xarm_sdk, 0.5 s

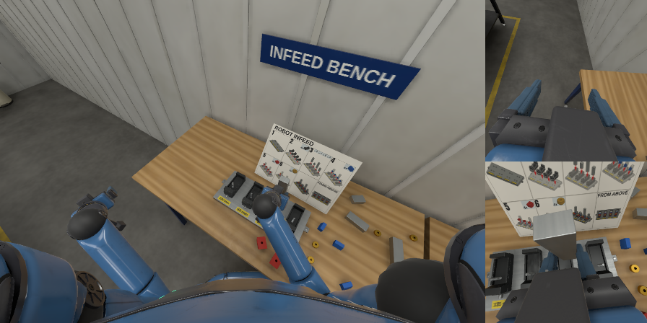R 447 -170 175, 55 -43 -72, -55 -83 7, 38. L 393 508 265, 58 55 -60, 71 -70 5, 94. Base. Camera 105 -2 851, 61 -2 -80, -3 -100 0
right.set_servo_cartesian([447.3, -170.2, 174.6, 174.7, -43.8, -30.0])
right.set_gripper_position(342)
left.set_servo_cartesian([392.9, 507.7, 264.6, 175.1, -53.1, 49.2])
left.set_gripper_position(850)
base.move(0.0, 0.0, 0.0)

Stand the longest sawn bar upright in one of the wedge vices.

right.set_servo_cartesian([459.0, -160.9, 156.2, 179.4, -44.7, -34.4])
right.set_gripper_position(3)
left.set_servo_cartesian([392.5, 507.3, 264.9, 175.1, -53.1, 49.3])
base.move(0.0, -0.1, 0.0)
